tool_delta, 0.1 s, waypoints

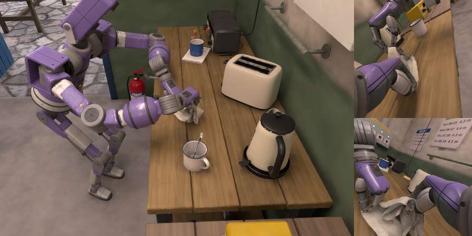R 50 728 939, 19 87 45, 60 -47 64, 0, tips 17 43 122, 21 59 125, 4 57 124, -12 53 122. L -35 817 1021, 4 100 -4, -66 6 75, 0, tips 15 -42 122, 18 -52 123, 7 -44 63, -10 -42 56. Camera 1691, -1 66 75, 100 2 0

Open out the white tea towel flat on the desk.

R500500500t501513495i500489496m501497499r500500500 L500499497500500500501t501487495i501512494m500500499r500500500
